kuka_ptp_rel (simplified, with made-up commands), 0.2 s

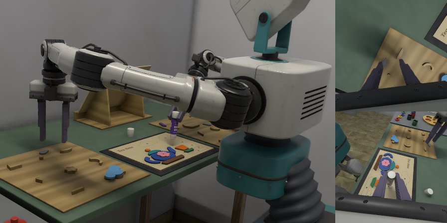R joints 75 52 -68 115 -66 66 -39, 384 -39 110, -10 72 -69, 99 14 0, 23. L joints 102 39 -103 66 -79 90 -28, 575 306 57, -1 -1 -100, -80 -60 1, 53. Torso joints 220. Camera -374 1050 469, 57 -78 -25, -79 -60 9

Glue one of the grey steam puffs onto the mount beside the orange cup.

R: GRIP(0.0)
L: PTP_REL {A1 -1.74, A2 -1.55, A3 -0.02, A4 -6.31, A5 -0.50, A6 -0.33, A7 -7.80}
